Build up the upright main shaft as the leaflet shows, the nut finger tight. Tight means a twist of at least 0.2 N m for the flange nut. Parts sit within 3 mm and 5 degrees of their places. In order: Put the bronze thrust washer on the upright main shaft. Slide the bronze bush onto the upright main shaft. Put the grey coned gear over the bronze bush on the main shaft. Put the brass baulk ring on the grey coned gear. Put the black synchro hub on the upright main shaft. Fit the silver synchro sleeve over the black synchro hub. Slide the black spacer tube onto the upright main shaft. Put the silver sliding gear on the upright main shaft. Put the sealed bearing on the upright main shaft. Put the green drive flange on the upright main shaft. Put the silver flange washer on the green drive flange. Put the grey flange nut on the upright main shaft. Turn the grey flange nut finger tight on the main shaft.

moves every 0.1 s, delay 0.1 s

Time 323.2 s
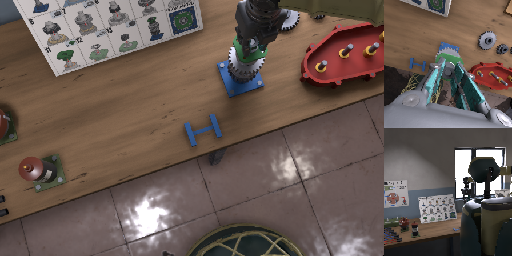C579 R531708338500600501595500532024e639623293

R500502499500524500500
R500502499500537500500e491486490
R500501499500548500500
R500501499500553500500
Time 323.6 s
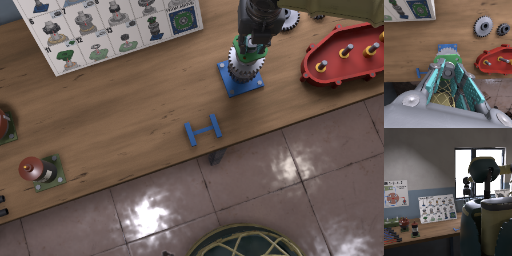C579 R531708338500600500600500490024e637619291

R500501499500554500500e481475482
R500501498500554500500
R500501498500554500500
R500501498500554499500e473475478
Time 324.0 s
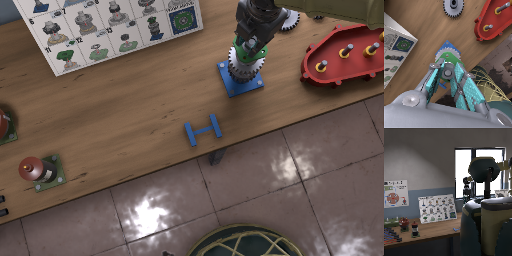C579 R531708338499600500561501421024e629608282

R500501498500554499500
R500501498500554499500
R500501498500554499500
R500501498500553499500
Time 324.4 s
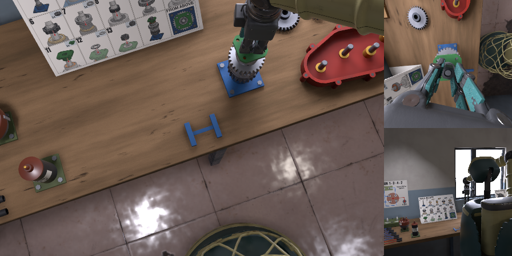C579 R531708339499600500484500401024e616597272

R500501498499553499500e461482475
R500501498499554499500
R500501498500554499500
R500501498500554499500
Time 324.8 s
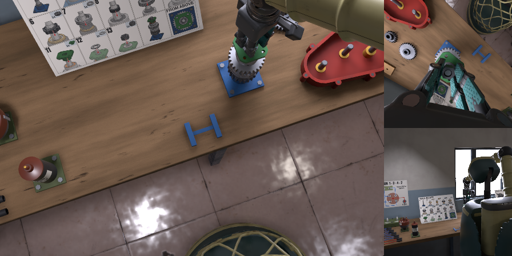C579 R531708339499600500418500443024e600589261

R500501498499554499500e454492476
R500501498499554499500
R500501497499554499500
R500501497500554499500
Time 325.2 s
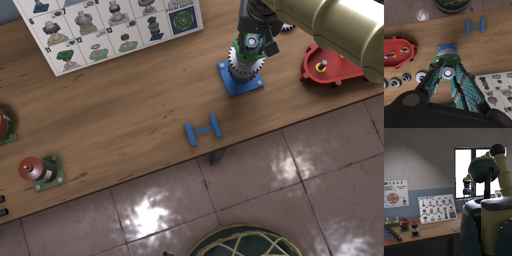C579 R531709339499600500402499521024e580585250

R500501497500554499500e450503479
R501501497499554499500
R501500498499552499500
R500500498499542498500e472507490
